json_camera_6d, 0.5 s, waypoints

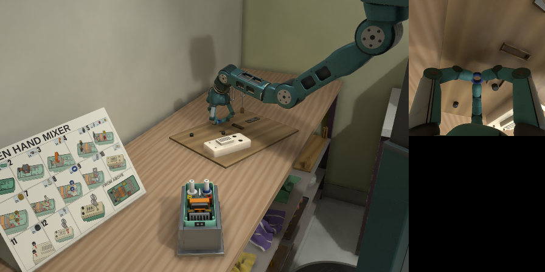R 59 -56 1606, 1 89 45, 54 37 -75, 18, tips 0 -17 136, 16 9 136, -15 9 136. Base. Camera 702, -1 -89 -45
{"arm": {"position": [0.059, -0.056, 1.606], "rotation": [0.838, -0.255, 0.482, 0.545, 0.370, -0.753], "gripper": 0.018, "thumb": [0.000, -0.017, 0.136], "index": [0.016, 0.009, 0.136], "middle": [-0.015, 0.009, 0.136]}, "base": [0.000, 0.000, 0.000]}

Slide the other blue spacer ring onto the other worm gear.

{"arm": {"position": [0.053, -0.076, 1.579], "rotation": [0.827, -0.263, 0.498, 0.563, 0.365, -0.742], "gripper": 0.003, "thumb": [0.000, -0.014, 0.135], "index": [0.012, 0.006, 0.134], "middle": [-0.012, 0.006, 0.134]}, "base": [0.000, 0.000, 0.000]}
